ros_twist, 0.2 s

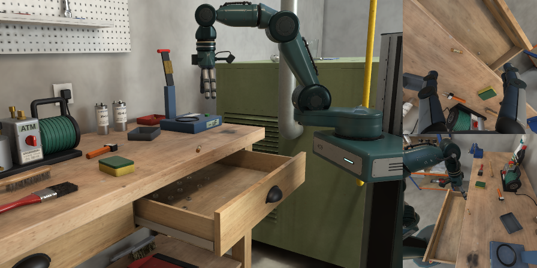R 494 -147 1086, 1 -3 -100, -1 100 -3, 106, tips 0 -63 122, 10 62 123, -10 62 123. Camera 700 931 1203, -17 -96 -22, -98 18 -2

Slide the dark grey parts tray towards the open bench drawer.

twist: {linear: {x: 0.088, y: -0.137, z: -0.027}, angular: {x: -0.43, y: -0.20, z: 0.28}}
gripper: {position: 0.106}
thumb: {thumb_x: 0.000, thumb_y: 0.000, thumb_z: 0.000}
index: {index_x: 0.000, index_y: 0.000, index_z: 0.000}
middle: {middle_x: 0.000, middle_y: 0.000, middle_z: 0.000}
